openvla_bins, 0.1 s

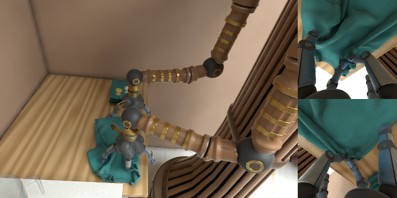R -100 116 1104, -11 79 61, -2 -61 79, 1, tips 0 -12 175, 129 0 171, 0 9 174, -116 0 177. L -95 286 886, -12 77 63, -3 -63 77, 2, tips 0 12 175, 116 0 177, 0 -10 173, -115 0 177. Camera 827, 12 -77 -63

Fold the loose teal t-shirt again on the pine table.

128 128 128 128 128 128 1 128 126 129 130 128 127 128 131 130 125 128 127 128 129 129 128 128 128 0 128 128 129 131 128 127 128 126 130 125 128 127
